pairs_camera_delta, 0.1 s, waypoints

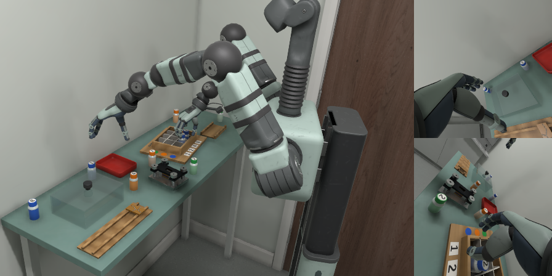R -82 -14 1618, -11 90 41, -84 13 -52, 46, tips 13 10 104, 20 69 105, 5 69 106, -8 33 54. L -287 -8 1203, -8 89 45, 99 13 -10, 81, tips 13 10 103, 18 -89 104, 3 -89 105, -11 -90 102. Base. Camera 825, 8 -89 -45

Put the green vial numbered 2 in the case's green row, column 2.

R: position x=+27 y=+43 z=-76 rotation rx=+1.5 ry=-11.4 rz=-6.0 grip=+1 thumb thumb_x=+0 thumb_y=-1 thumb_z=+0 index index_x=+0 index_y=+0 index_z=+0 middle middle_x=+0 middle_y=+0 middle_z=+0 ring ring_x=+0 ring_y=+0 ring_z=+1 | L: position x=+0 y=+0 z=+0 rotation rx=+0.1 ry=+0.0 rz=+0.0 | base forward=+0 left=+0 turn_left=+0.0
